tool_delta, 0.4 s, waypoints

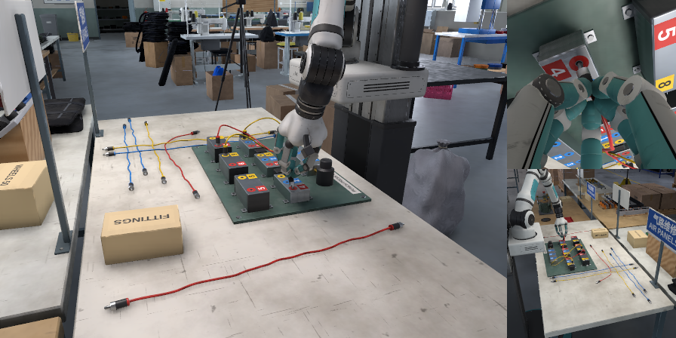R 88 352 837, -17 95 25, -54 -31 78, 7, tips 0 -12 147, 12 -4 148, 6 9 147, -7 9 147, -12 -4 148. Base. Camera 437, 0 39 92, 100 0 0

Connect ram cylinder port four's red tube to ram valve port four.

R500493498500500500493t500501500i499500500m492498496r509496496l502500500
